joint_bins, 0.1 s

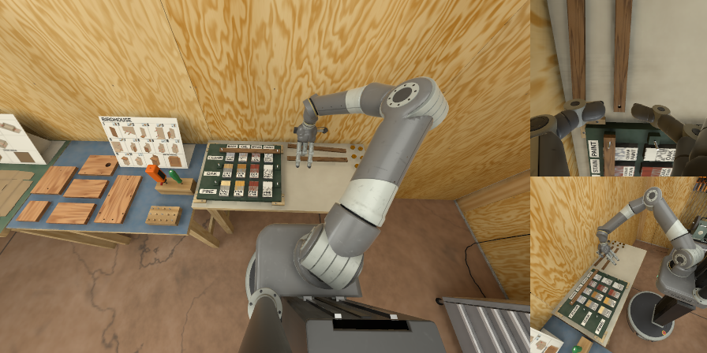R joints 36 56 45 95 -65 59 -164, 641 -41 99, 0 0 -100, -100 4 0, 33, tips 0 -30 158, 30 124 157, 0 27 160, -30 125 157. Torso joints 866. Base. Camera 7 157 878, 50 1 -87, 1 -100 0

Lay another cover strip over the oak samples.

135 128 127 127 129 128 119 56 128 128 128 128 128 128 128 128 128 128 128 128 128 128 128 128
